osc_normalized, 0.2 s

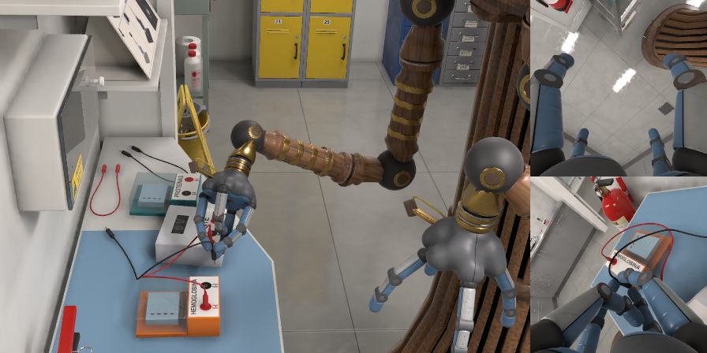R 631 -57 133, 47 70 -54, -30 -45 -84, 0, tips 0 35 121, 10 0 178, 0 39 179, -10 0 178. L 371 455 318, 9 -5 -99, -31 -95 2, 195, tips 0 110 179, 110 0 179, 0 -110 179, -110 0 179. Base. Camera 948 1250 1127, -27 -81 -52, -96 29 3

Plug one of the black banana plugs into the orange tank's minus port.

[0.100, 0.142, -0.018, -0.013, 0.002, -0.001, 1.00, 0.000, 0.000, 0.000, 0.000, 0.000, 0.000, 0.000, 0.000, 0.000, 0.000, 0.000, 0.000, 0.003, 0.001, -0.001, 0.000, 0.000, 0.000, -1.00, 0.000, 0.000, 0.000, 0.000, 0.000, 0.000, 0.000, 0.000, 0.000, 0.000, 0.000, 0.000, 0.000, 0.000, 0.000]
